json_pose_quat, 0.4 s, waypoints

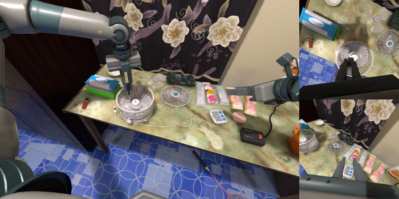R 617 -187 214, 58 41 -71, 57 -82 0, 30. L 553 262 165, 0 0 -100, 55 -83 0, 14. Base. Head 17 48. Camera 130 23 613, 63 20 -75, 30 -95 0
{"right": {"position": [0.617, -0.187, 0.214], "rotation": [0.115, -0.882, -0.278, -0.364], "gripper": 0.030}, "left": {"position": [0.553, 0.262, 0.165], "rotation": [0.001, 0.958, 0.288, -0.001], "gripper": 0.014}, "base": [0.000, 0.000, 0.000], "head": [0.303, 0.840]}

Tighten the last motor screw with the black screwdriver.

{"right": {"rotation": [0.114, -0.880, -0.284, -0.364]}, "left": {"position": [0.552, 0.261, 0.165], "rotation": [0.001, 0.682, 0.732, -0.001], "gripper": 0.000}}
